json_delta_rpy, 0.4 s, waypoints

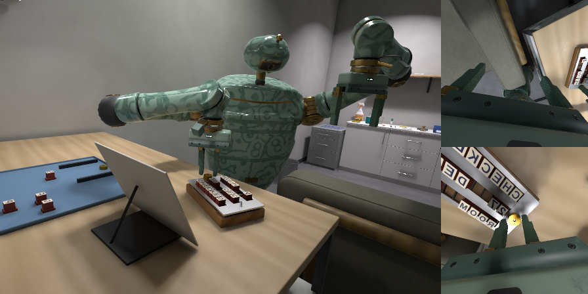R 419 -225 60, 0 0 -100, -31 -95 0, 29. L 512 142 231, 0 0 -100, 0 -100 0, 110. Base. Camera 1079 -331 301, -95 20 -24, 19 98 6

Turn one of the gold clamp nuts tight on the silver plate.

{"right": {"position": {"x": 1.1, "y": -1.0, "z": 7.1}, "rotation": {"roll": 0.1, "pitch": 0.0, "yaw": 42.4}, "grip": 0.17}, "left": {"position": {"x": -0.2, "y": 0.2, "z": 0.0}}, "base": {"forward": 0.0, "left": -0.1, "turn_left": 0.0}}
